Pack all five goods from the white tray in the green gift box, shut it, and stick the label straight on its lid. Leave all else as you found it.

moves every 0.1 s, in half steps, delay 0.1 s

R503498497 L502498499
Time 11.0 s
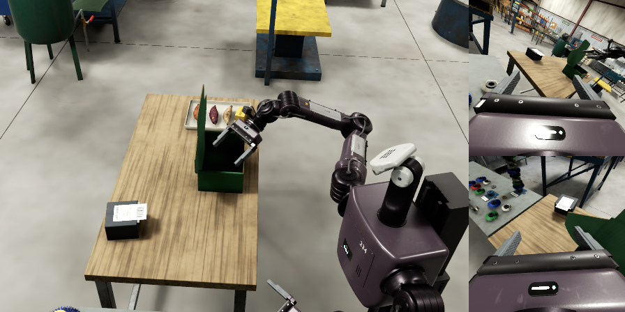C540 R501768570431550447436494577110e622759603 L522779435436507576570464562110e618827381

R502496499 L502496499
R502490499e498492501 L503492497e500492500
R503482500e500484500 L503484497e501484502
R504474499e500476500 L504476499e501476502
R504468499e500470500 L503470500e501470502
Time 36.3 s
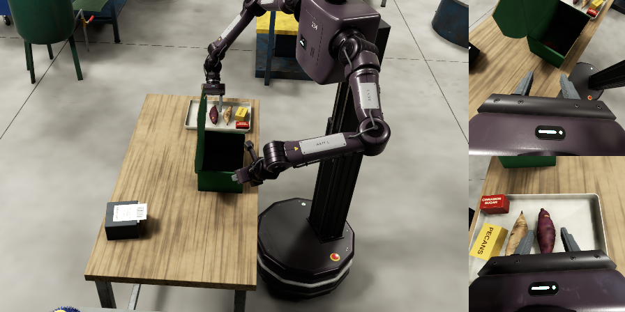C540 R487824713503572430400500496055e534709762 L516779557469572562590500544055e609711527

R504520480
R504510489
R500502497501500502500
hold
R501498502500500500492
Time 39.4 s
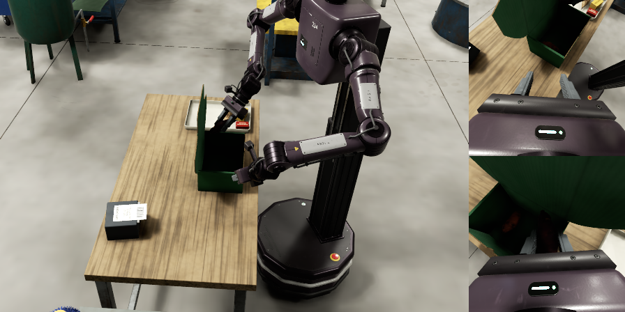C540 R495797645442572463446500584038e537726753 L516779557469572562590500544055e609711527

R501498419500536500500
R501498422501534502500
R502496426501532502500
R503494442498524501500
R503494460498518501500
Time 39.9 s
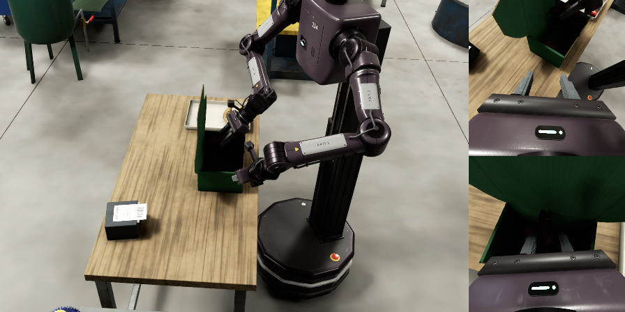C540 R495797623433572483475499597038e528740719 L516779556469572562590500544055e609711527

R502496485
hold
hold
hold
hold
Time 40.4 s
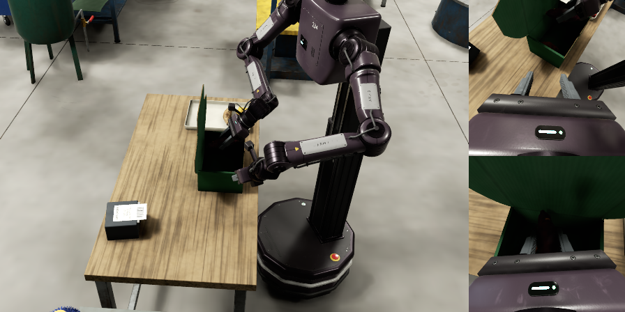C540 R495796620432572487481500598038e526740710 L516779557469572562590500544055e609711527

R500500503
R501500504
hold
hold
hold
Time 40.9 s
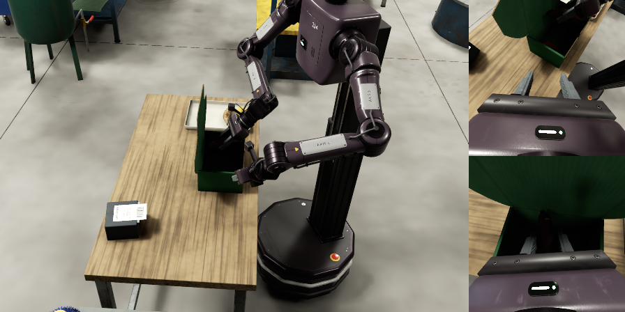C540 R495797620432572487481500598038e526740710 L516779556469572562590500544055e609711527

R500512503499506493500
R500530503501510486500
R501548504501514480500
R498560507500518476500
R498568507500520473500
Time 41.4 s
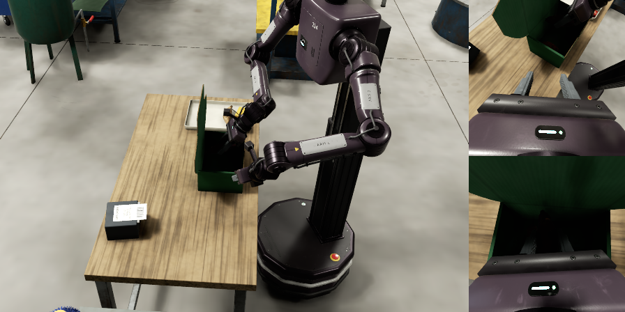C540 R494805620440579493489501599038e534746710 L516779556469572562590500544055e609711527

R501572507500520473500
R502574506502516477500
R502570506501512483500
R503556503499508490500e531506465
R503538503499502496511e520504474
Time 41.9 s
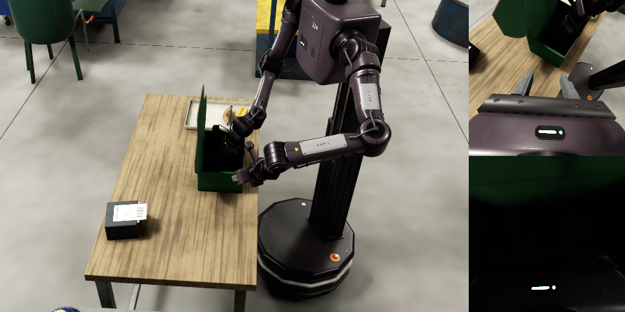C540 R494825621457590503505499600038e550753701 L516779556469572562590500544055e609711527

R503518503
hold
hold
hold
hold
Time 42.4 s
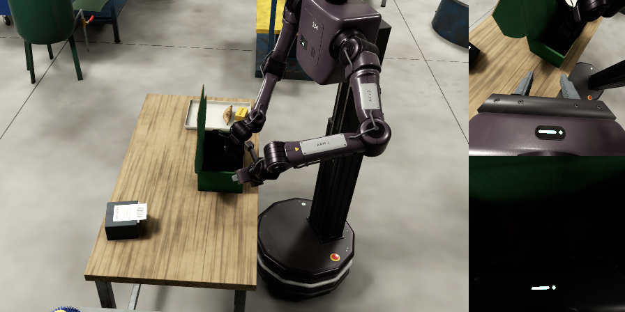C540 R494829621458591502505500600049e552753698 L516779557469572562590500544055e609711527

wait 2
R501498502
R501494502
R501474502
R500448503500500503500
R498424501498494510500
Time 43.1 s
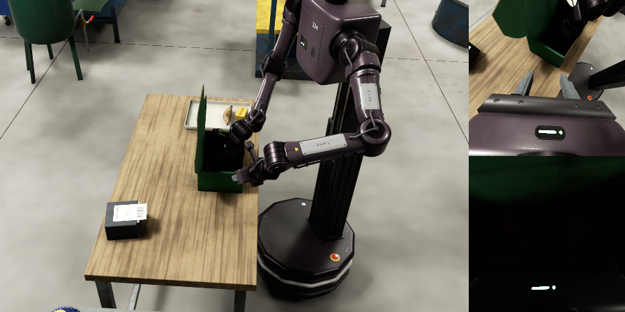C540 R494826621458591502505500600049e552753699 L516779556469572562590500544055e609711527

R502408499499488517500
R503408500500482524500
R505418506498478528500
R511434530497474524500
R514450559499470517503e473466590
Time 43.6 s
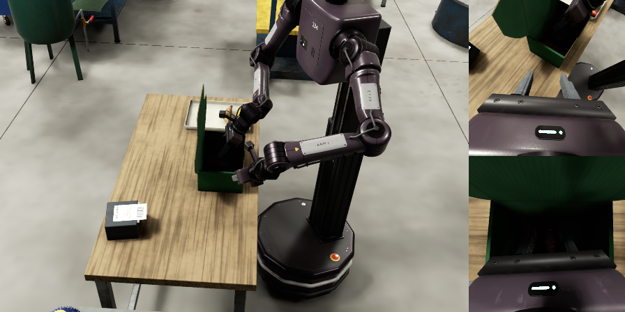C540 R495804621443582494492501600049e537747710 L516779556469572562590500544055e609711527

R517474586499468508500
R520492602498470501500
R520500608499472498500
R518502606499470498500
R517504607499470498500
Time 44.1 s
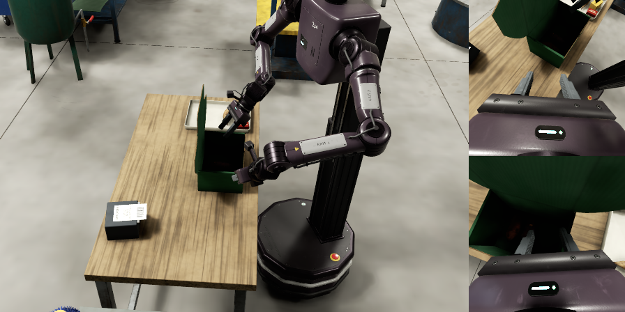C540 R499797644442578477465502594052e542738743 L516779557469572562590500544055e609710527

R517508607499470496500
R515512606499470496500
R515514606499470496500
R514516607499472496500
R514518607500472497500
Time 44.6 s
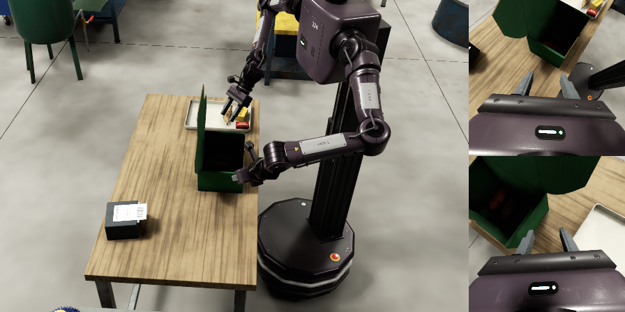C540 R502800672453579461440504580052e548709769 L516779557469572562590500544055e609711527

R511522607500470497500
R510524606500470497500
R510524606499470496500
R510522606497470497500
R510522603499472498500
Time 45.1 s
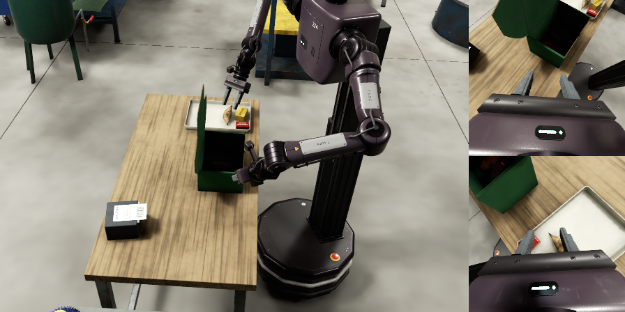C540 R505806702469580450420506560052e547687774 L516779557469572562590500544055e609711527

R512522596500474497500
R510516576500478497500
R508510552499486498500
R504504526500492500500
hold
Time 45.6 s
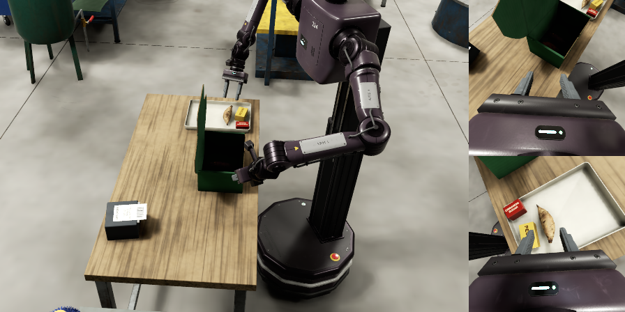C540 R506811725482580443409509541052e547684774 L516779557469572562590500544055e609711527

R502500499500500500500
hold
hold
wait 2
R503498497
hold
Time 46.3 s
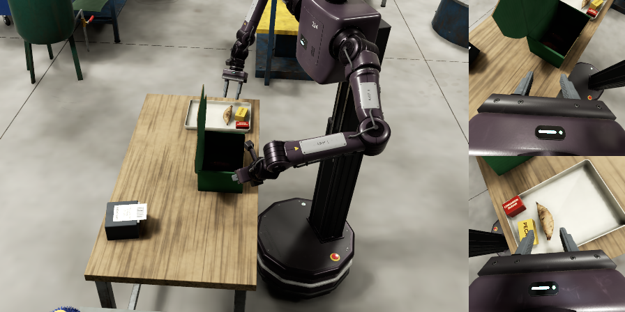C540 R507811726483581443409509540052e547684774 L516779557469572562590500544055e609711527

hold
hold
R499504496496494501500
R495508494491488502500
R491514492488484505500
R489522488487478506500
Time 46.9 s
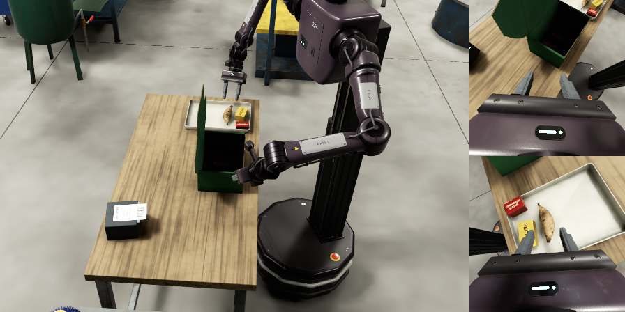C540 R506813724485578439406509534052e548687774 L516779557469572562590500544055e609711527

R490532477488480505500
R491540465490484504500
R493542461
R496538461498498501494
R498530467500500500500
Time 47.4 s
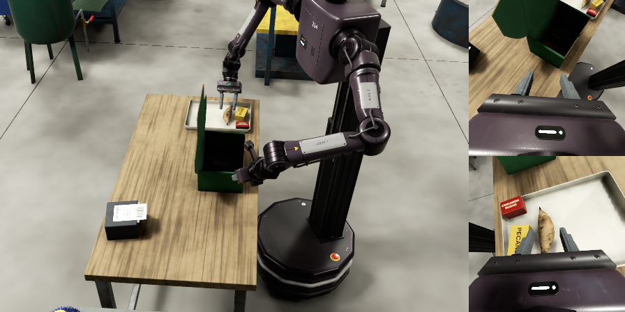C540 R503823717492572431402509520052e547703771 L516779557469572562590500544055e609711527

R500524476
R501512489
R503504497
hold
R503498500500500500492
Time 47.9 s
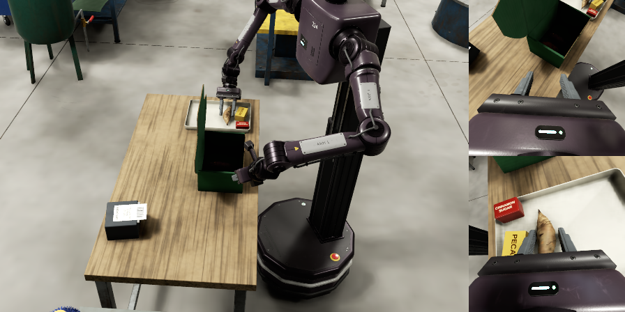C540 R502827712492572431402509520046e547709769 L516779557469572562590500544055e609711527

hold
R501498502500500500492
hold
R502498499
hold
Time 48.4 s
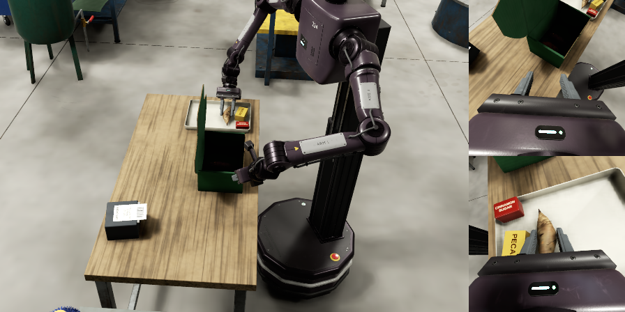C540 R502827712492572431403509520039e547709769 L516779557469572562590500544055e609711527

hold
hold
R504478507
R506454516
R506434522500502500500 L503498500
R506422513500506500500
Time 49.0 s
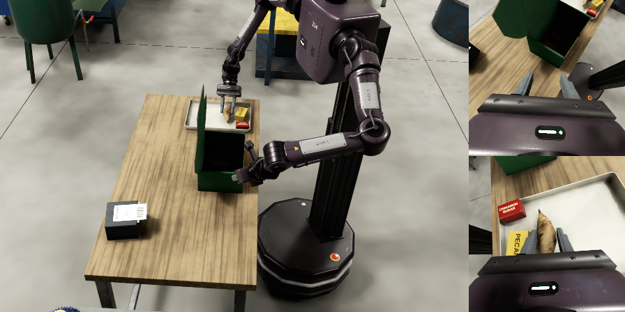C540 R503823714492572431403509521039e547704771 L516779557469572562590500544055e609711527

R504432478501516502500
R503448442501528502500
R500460421500534503500
R499468416500536503500
R499472416501536502500
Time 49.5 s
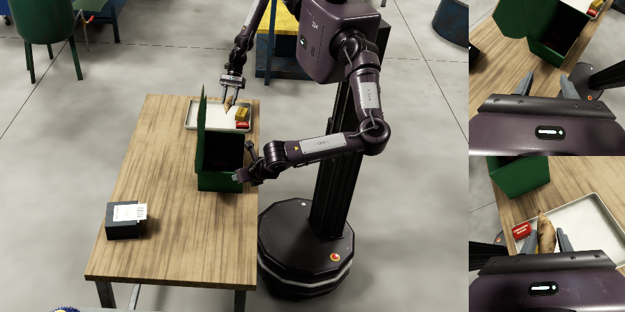C540 R503807705479572435408508539039e548689774 L516779557469572562590500544055e609711527

R498474419501536502500
R498476419503536503500
R497478420503536503500
R496480419501534502500
R493482419501534502500
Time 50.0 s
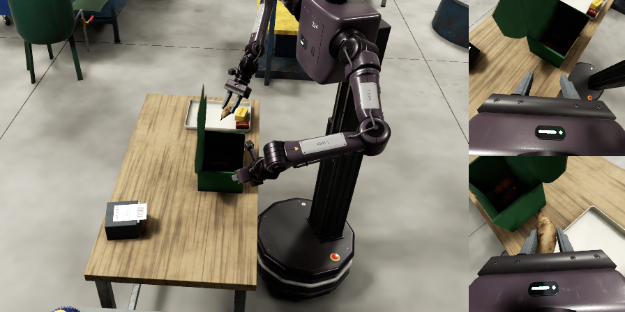C540 R503800682457573447427505568039e549698773 L516779557469572562590500544055e609711527

R491484417503536503500
R491486417503536503500
R491492420503536503500
R490494421503536503500
R490494419501536502500
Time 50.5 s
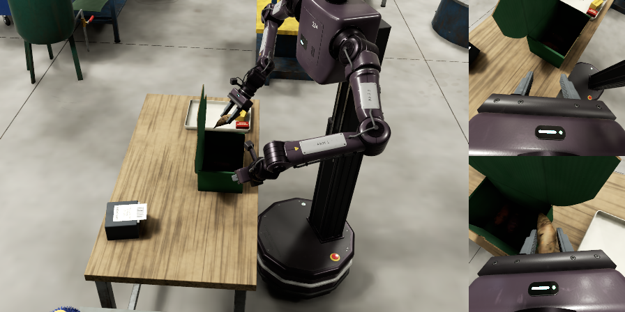C540 R500797659440573466453503588039e553727760 L516779557469572562590500544055e609711527

R490496419501536502500
R490498421504534502500e442564346
R492496427504532502500e424532349
R491492441501524504500e453518374
R493494461500518503500e526528408
